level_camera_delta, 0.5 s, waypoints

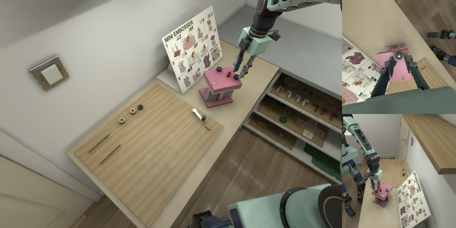R 330 547 607, 0 100 0, 39 0 -92, 33. Base. Camera 743, 4 83 56, 100 -4 0

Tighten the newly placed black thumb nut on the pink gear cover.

R500497500500368500500 B500500500
